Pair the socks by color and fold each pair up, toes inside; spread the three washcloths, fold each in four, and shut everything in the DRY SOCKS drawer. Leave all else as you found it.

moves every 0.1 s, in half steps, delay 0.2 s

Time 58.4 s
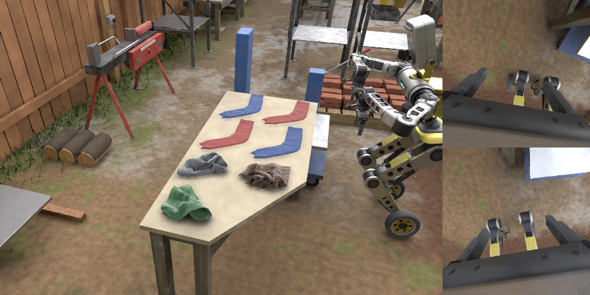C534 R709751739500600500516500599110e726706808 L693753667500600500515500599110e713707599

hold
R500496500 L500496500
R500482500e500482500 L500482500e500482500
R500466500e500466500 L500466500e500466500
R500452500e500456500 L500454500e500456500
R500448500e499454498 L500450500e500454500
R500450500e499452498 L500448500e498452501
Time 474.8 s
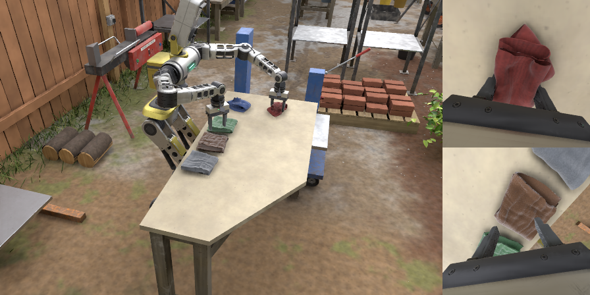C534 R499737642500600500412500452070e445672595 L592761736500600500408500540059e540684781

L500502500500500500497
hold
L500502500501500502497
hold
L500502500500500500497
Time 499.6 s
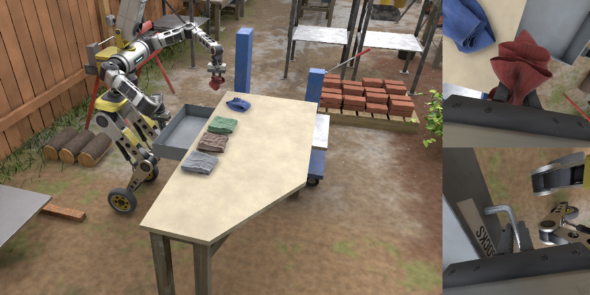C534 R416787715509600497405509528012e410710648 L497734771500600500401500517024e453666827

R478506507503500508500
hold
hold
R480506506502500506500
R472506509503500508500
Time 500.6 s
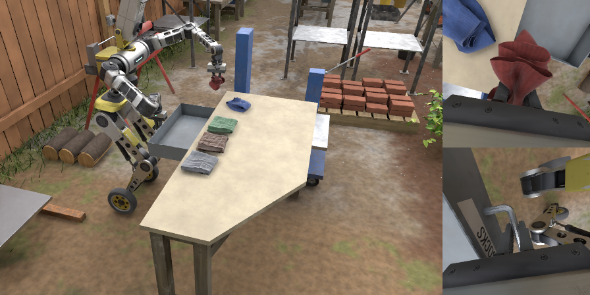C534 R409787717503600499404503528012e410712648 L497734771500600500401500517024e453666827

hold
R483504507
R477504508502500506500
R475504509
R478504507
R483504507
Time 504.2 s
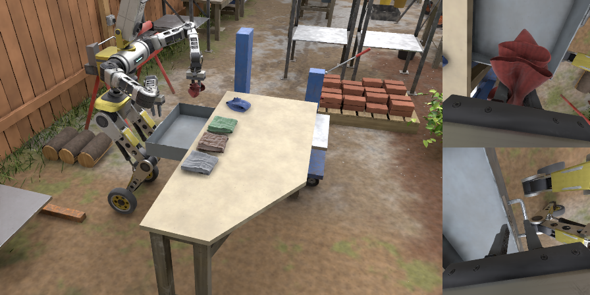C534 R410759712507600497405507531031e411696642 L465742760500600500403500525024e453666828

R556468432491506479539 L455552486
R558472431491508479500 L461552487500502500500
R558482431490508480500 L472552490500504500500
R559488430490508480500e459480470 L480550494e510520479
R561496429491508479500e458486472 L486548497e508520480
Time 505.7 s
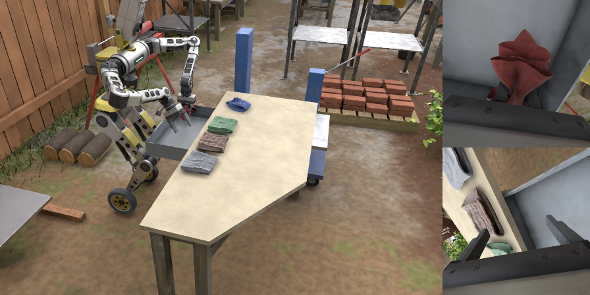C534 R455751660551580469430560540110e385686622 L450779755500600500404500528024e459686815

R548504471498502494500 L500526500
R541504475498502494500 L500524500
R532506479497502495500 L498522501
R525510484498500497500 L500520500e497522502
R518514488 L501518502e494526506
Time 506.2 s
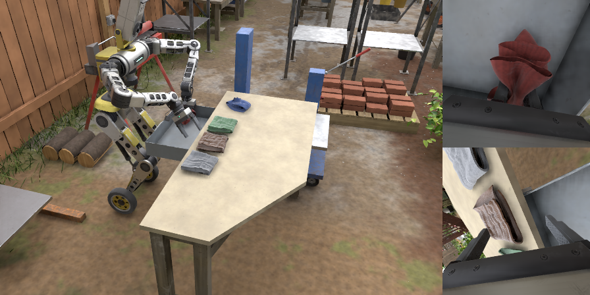C534 R469752651555576466435564540110e388687624 L450787755500600500404500529024e459690814

R512516492 L501514502
R507512496 L500508500
hold
R500502500 L500504500
hold
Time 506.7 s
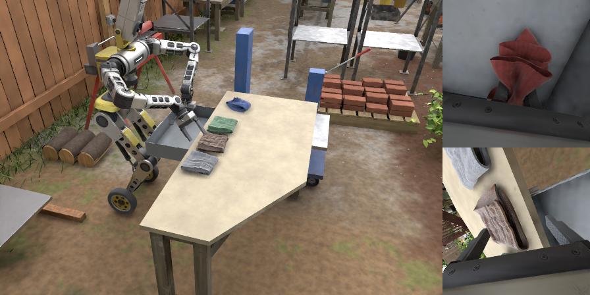C534 R473755648556575466436566539110e390688625 L450791755500600500404500529024e458695814

L500502500
R500502500 L500500500500500500540
R504510499 L500500500500500500540
R511522498 L500502500500500500540
R512532497 L500502500500500500540
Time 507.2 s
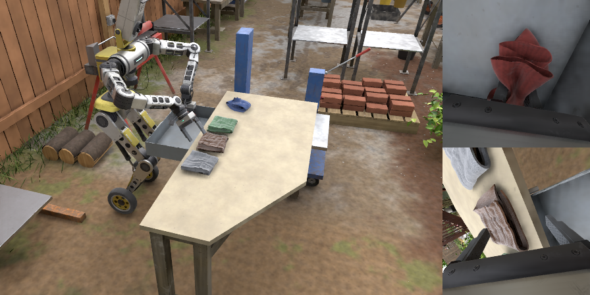C534 R473756648556575466436566539110e390689625 L450791755500600500404500529039e458695814

R511536495 L500500500500500500532
R506534498
R504528499
R502524499
R500518500
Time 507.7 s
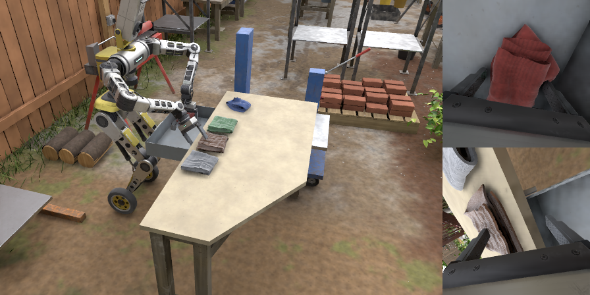C534 R476764647556575466436566539110e392693627 L450791755500600500404500529110e458695814

R500512500
R500508500
hold
hold
R495504503 L500488500
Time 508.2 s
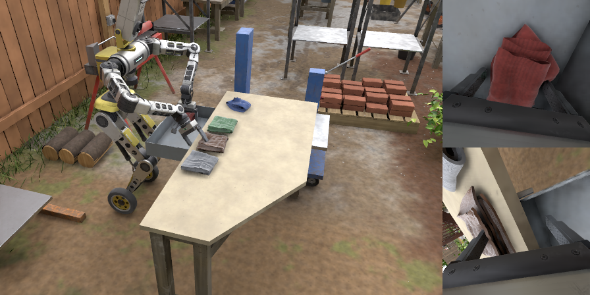C534 R476768647557575466436566539110e393695627 L450791755500600500404500529110e458695814

R490506507500500500500 L500474500
R485506510e499498498 L500458500
R479506511500500500500e496500498 L502448499
R477504513499500498500e492500495 L502442499
R475506514 L502442499
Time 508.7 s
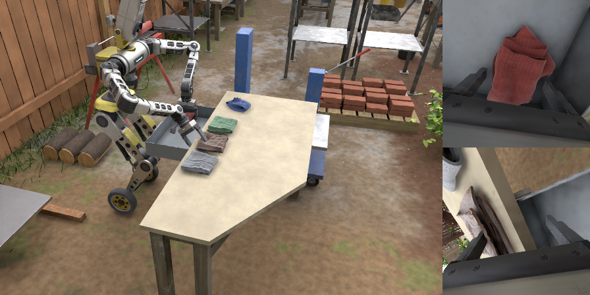C534 R475768648557574465437567539110e393695627 L450786755500600500404500529110e458692816

R475506514500500500500 L503442501
R477506513500500500500 L506442501
R476506511499500498500 L508444502500496500500
R477506513 L514446503500492500500
R479506511500500500500 L519448504501488502500e494466513
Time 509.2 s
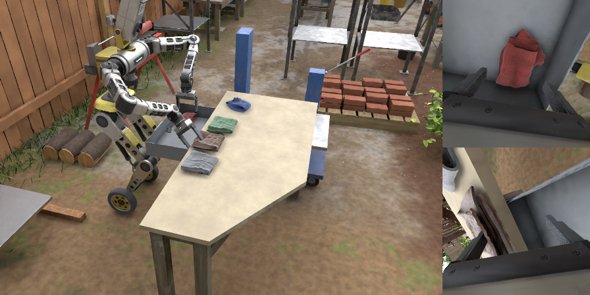C534 R469768651559572464439569538110e391696626 L451770755500600500404501529110e458683820

R480504510 L523450502501488502500
R484506508498500501500 L523460502500490500500
R487506506 L518472502500494500500
L510484501
hold
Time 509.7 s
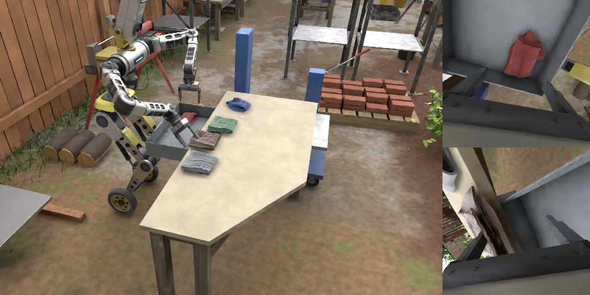C534 R465768654561570463440571537110e389697626 L456757756500600500402500520110e456676824

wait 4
L500502500
hold
hold
hold
R492504503
R488502503
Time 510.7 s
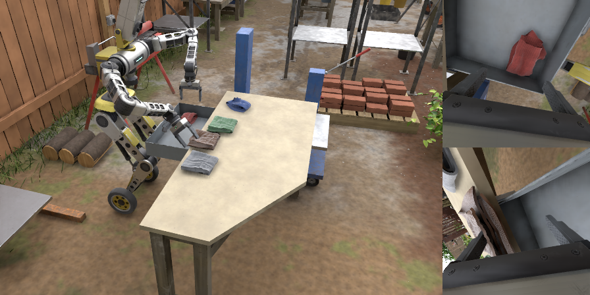C534 R464768654561570463440571536110e389697626 L457755756500600500402500519110e456675824

R491494501500500500500
R502484496498502497500
R516472487496502493500
R527464482493500490500e506478498
R530466480493500490500e509474499
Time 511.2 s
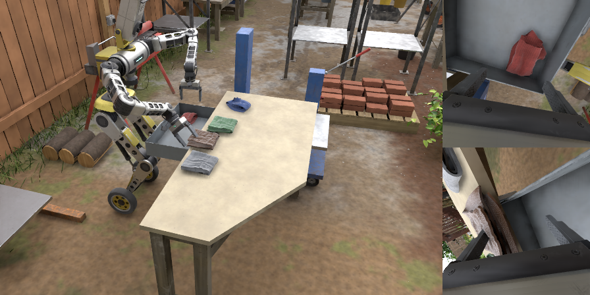C534 R464766654562569462442573536110e389697625 L457755756500600500402500519110e456675824

R526476485496500493500e511480502
R515488490498500497500e506488501
hold
hold
hold
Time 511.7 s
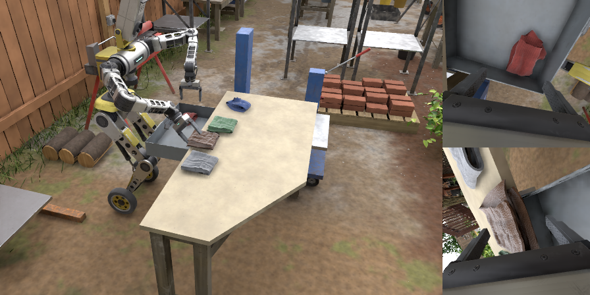C534 R470760650566563459446578533110e390692625 L457755756500600500402500519110e456675824

R498500501500500500493 L510492501499492498500
L524484501498484497500
R500500500500500500493 L542474501495476496500
L553470501493472497500
R500500500500500500493 L559468502492468495500
L560470501494468494500
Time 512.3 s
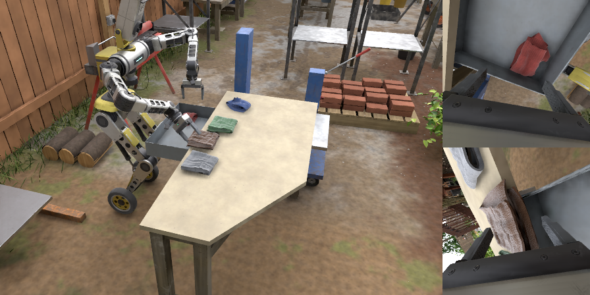C534 R469760651566563459446578533096e390692625 L462752757502600498400502508110e455674826

R500500500500500500493 L561472498494468494500e497484499
L561476498494468494500
R500500500500500500493 L563478497494468494500
L563482494494468494500
R500500500500500500493 L563488494494468494500
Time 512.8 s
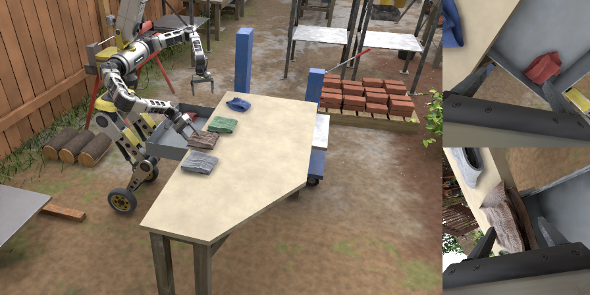C534 R469760651566563459446578533082e390692625 L478744757508599493403506478110e454671827

L565494493494468494500
R500500500500500500493 L568496491494468494500
L570496490494468494500
R502500499500500500493 L572496489493468493500e511500469
L573496491493468493500e510498467
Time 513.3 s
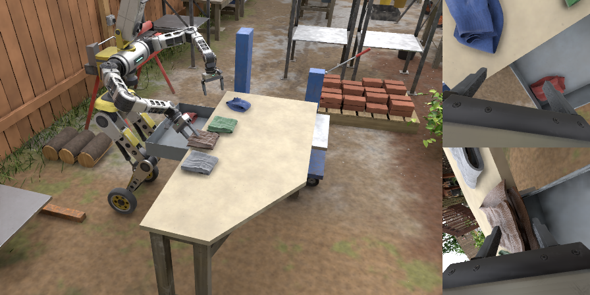C534 R469760651566563459446578533061e390692625 L495741755514599491414508450110e456672823

R500500500500500500493 L573498491494468494500
L570500490494468494500
R500500500500500500493 L567498489494468494500
L566498491494470494500
R500500500500500500493 L558508491494474494500
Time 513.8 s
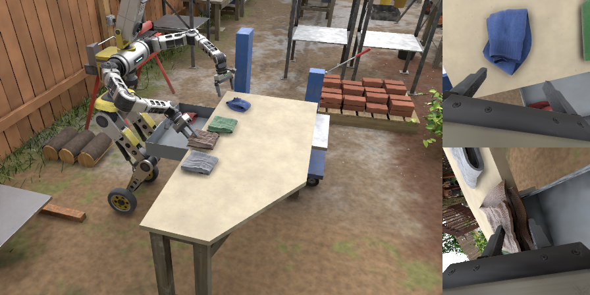C534 R470760651566563459446578533047e390692625 L515740752522597491433508426110e459673813

L551516490495480496500
R500500500500500500493 L541518493496486498500
R500500500 L529514493498490497500
R500500500500500500493 L515508497
hold
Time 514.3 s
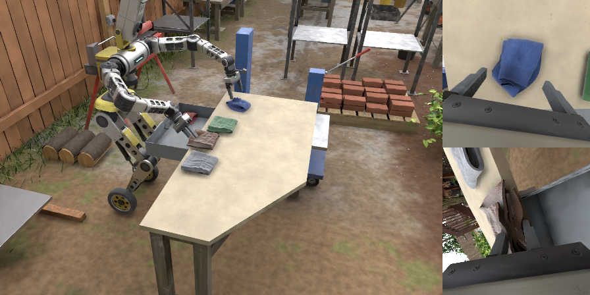C534 R470760651566563459446578533026e390692625 L529743750527596492451506413110e461679802

R500500500500500500493
hold
R500502500500500500494
hold
R498502501500500500496
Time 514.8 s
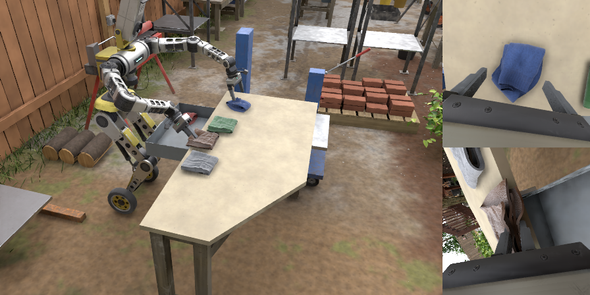C534 R470759651566563459446578533015e390692625 L531744750528596492453506412110e461680800

hold
R498504501501500502496
hold
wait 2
R491500504502500503500 L506506494
R480498506503500505500 L512516490
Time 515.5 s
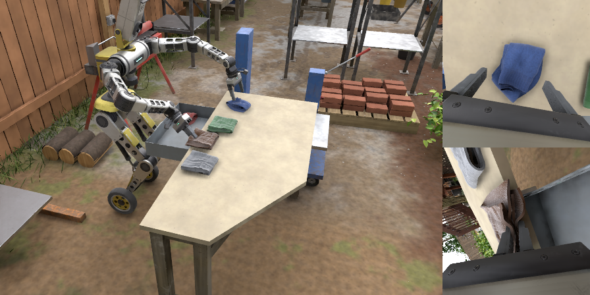C534 R470759651567562459447578533011e390692625 L531744750528596492453506412110e461680800

R471494510505500508500 L515524486498498501500
R462492515507500510500 L517530486
R456494517507500510500 L517532489500498500500
R454496518507500510500 L512534492
R457496519508500512500 L508532495
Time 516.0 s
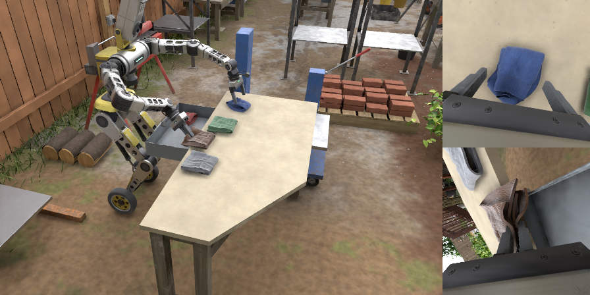C534 R464758653563567461443574535010e387690624 L534748747528596491454505411110e461684793

R463498520508500512500 L507530496
R469504522505500511500e503492501 L504526495
R474508526504500509500 L502522496
R484510527504500507500 L503518498
R491510527504500507500 L502514499
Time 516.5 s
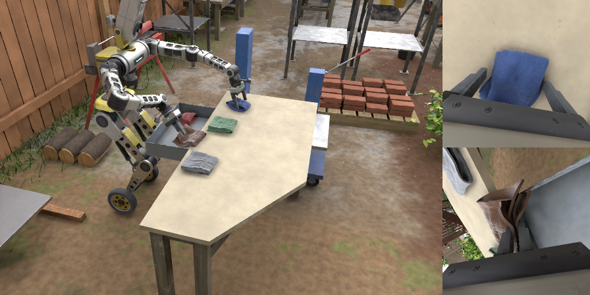C534 R453757658556575466436566539010e384689622 L537756745528596492454506411110e460690785

R499510527503500505500 L501510497
R500512526502500503500 L500510500
R501510521502500503500 L500506500
R503508515
R501504509
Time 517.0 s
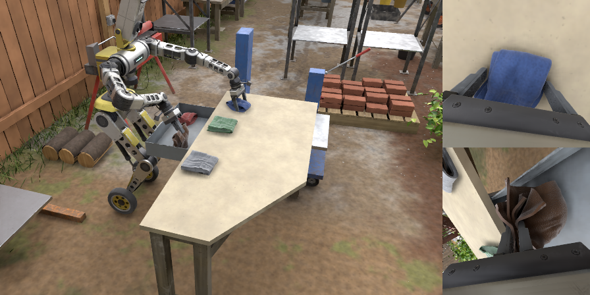C534 R451760665552579468433561541010e389690624 L537760745528596492454506411110e459693782

hold
hold
hold
hold
hold
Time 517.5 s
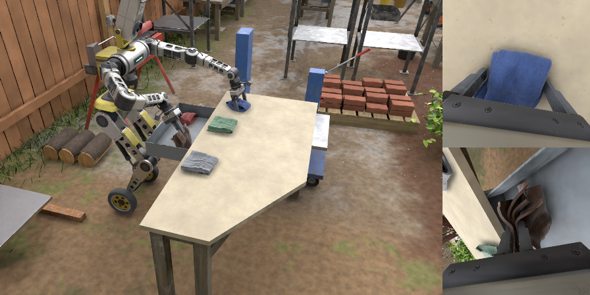C534 R451761667552580468432561542010e391691625 L537760745528596491454505411110e459693782

R503500498
hold
hold
hold
hold
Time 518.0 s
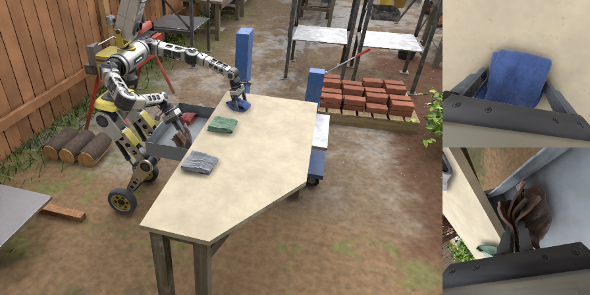C534 R451761667552580468432561541010e391691625 L537760745528596491454505411110e459693782

hold
hold
hold
hold
hold
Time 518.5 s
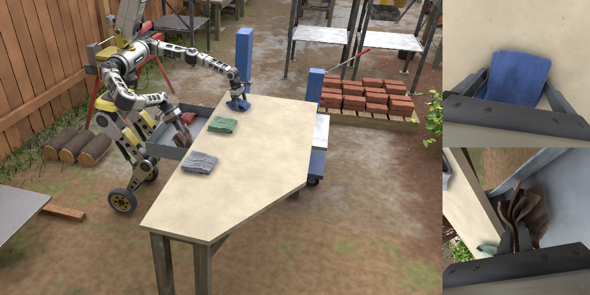C534 R451761667552580468432561542010e391691625 L537760745528596491454505411110e459693782

hold
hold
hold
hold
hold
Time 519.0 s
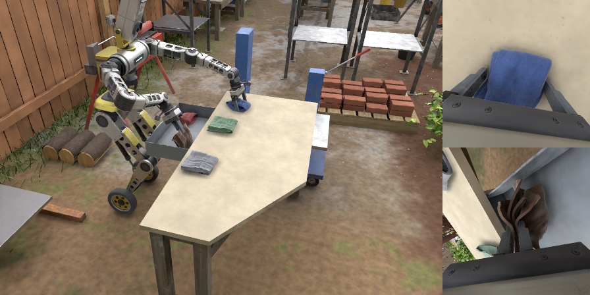C534 R451761667552580468432561542010e391691625 L537760745528596491454505411110e459693782

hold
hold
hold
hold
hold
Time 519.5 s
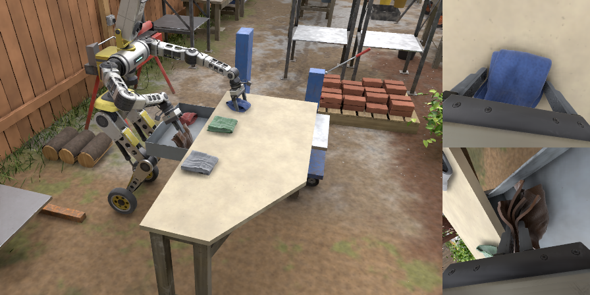C534 R451761667552580468432561542010e391691625 L537760745528596491454505411110e459693782

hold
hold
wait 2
L500506500502500499497
L500504500
L501504502502500499497
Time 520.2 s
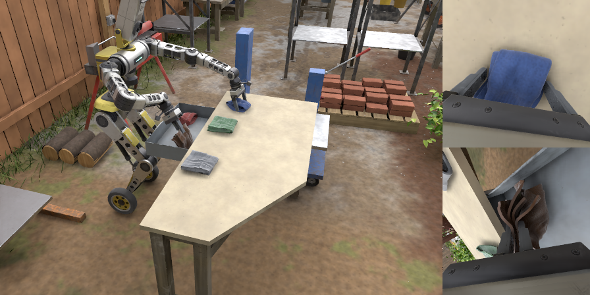C534 R451761667552580468432561542010e391691625 L537760745528596491454505411110e459693782

L499504503503500501497
L499504503503500501497
L501504502500500500497
L501504502500500500497
L501504502502500499497
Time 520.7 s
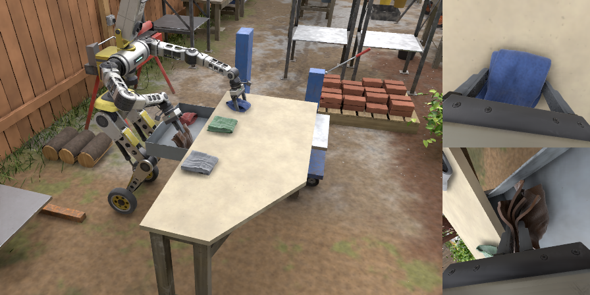C534 R451761667552580468432561542010e391691625 L537760745528596492454505411103e459693782

L498504501502500499497
L499504503502500499497
L501504502503500501497
L501504502503500501497
L499504503502500499497
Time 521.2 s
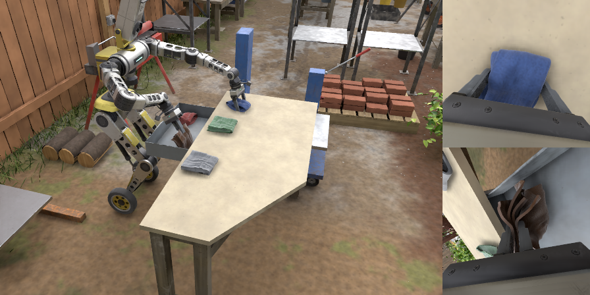C534 R451761667552580468432561542010e391691625 L537760745528596491454505411095e459693783

L499504503502500499497
L499504503502500499497
L501504502500500500497
L501504502501500502497
L501502502503500501497
